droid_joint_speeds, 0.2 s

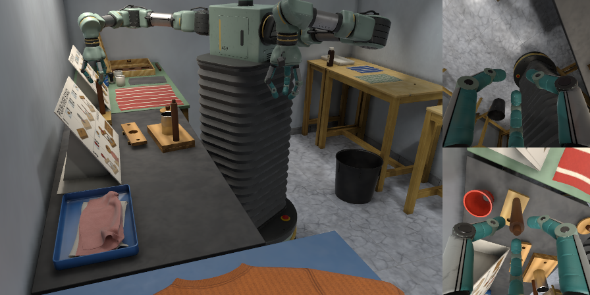R joints 97 70 -96 91 -123 109 26, 469 -478 187, 0 0 -100, -77 64 0, 39, tips 0 -28 146, 24 14 146, -24 14 147. L joints 118 82 -100 123 -123 128 -39, 338 414 270, 0 0 -100, 81 -58 0, 36, tips 0 26 147, 23 -14 147, -22 -13 147. Torso joints 366. Base. Camera 1297 1033 607, -67 -62 -42, -68 74 -1

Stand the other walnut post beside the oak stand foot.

[-0.21, -0.01, 0.03, -0.01, 0.04, -0.23, 0.11, 0.72, 0.000, 0.000, 0.000, 0.000, 0.000, 0.000, 0.000, 0.000, 0.000, 0.00, 0.00, 0.00, 0.00, 0.00, 0.00, 0.00, 0.75, 0.000, 0.000, 0.000, 0.000, 0.000, 0.000, 0.000, 0.000, 0.000, 0.000, 0.000, 0.000, 0.00]
